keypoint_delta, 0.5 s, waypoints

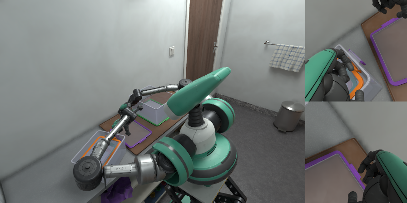R -236 737 966, 0 100 -1, -94 0 33, 26, tips 17 18 107, 16 74 108, 7 44 74, -10 40 66, -21 39 59. L -217 690 746, 1 100 1, 80 0 -60, 26, tips 16 -19 107, 16 -76 108, 6 -43 75, -10 -40 66, -22 -40 59. Base. Camera 866, -3 54 84, 100 6 0

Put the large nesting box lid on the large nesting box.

R444580568496499502505499500t500502499i501498499m500499500r500500500l500500501 L574617577493501494507501497t500498500i500504499m500500499r500500500l501500501 B500500500
